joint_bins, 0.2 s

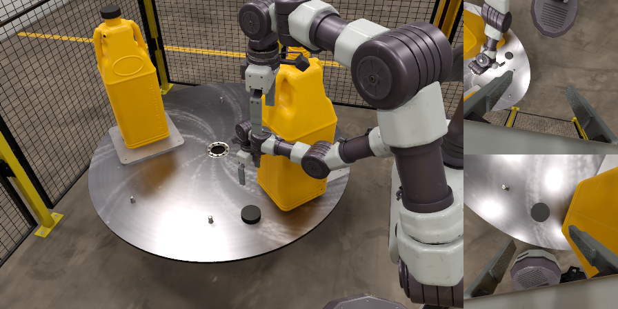R joints 40 12 11 52 20 -94 -21, 596 -400 261, 0 0 -100, -26 -97 0, 104. L joints 162 -11 -140 78 -21 81 -159, 442 -56 821, 0 0 -100, 0 100 0, 104. Torso joints 614. Camera 256 620 1326, 28 -69 -67, -94 -32 -6

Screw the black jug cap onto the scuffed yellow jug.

128 128 128 129 125 127 130 255 128 127 127 126 132 130 131 255 113
